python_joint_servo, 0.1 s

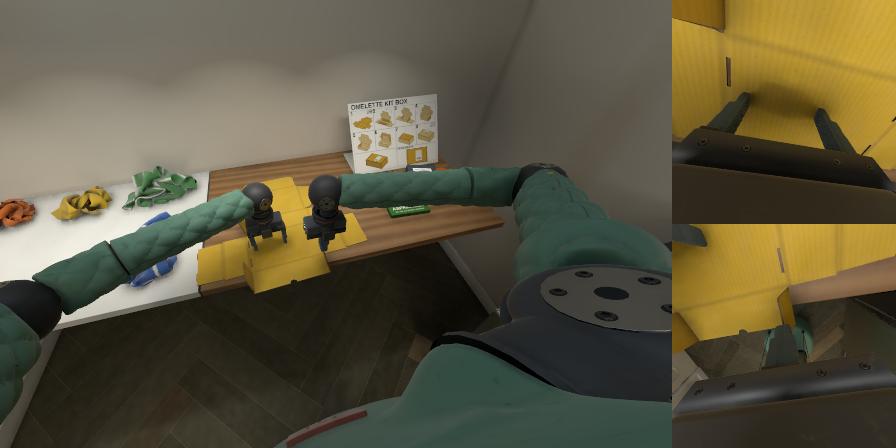R joints 53 59 -72 127 67 -86 74, 579 -242 97, 2 6 -100, -16 -98 -6, 0. L joints 66 16 -88 88 66 -85 64, 739 -113 15, 0 0 -100, -17 -99 0, 90. Torso joints 857. Camera 133 -42 716, 60 -33 -73, -48 -88 0
right.servo_j([0.924, 1.032, -1.256, 2.212, 1.169, -1.494, 1.291])
right.gripper.move(0.000)
left.servo_j([1.144, 0.277, -1.533, 1.541, 1.153, -1.475, 1.110])
left.gripper.move(0.090)
torso.move(0.857)

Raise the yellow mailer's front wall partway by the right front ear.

right.servo_j([0.908, 1.068, -1.297, 2.287, 1.123, -1.525, 1.345])
left.servo_j([1.136, 0.275, -1.538, 1.534, 1.148, -1.467, 1.108])
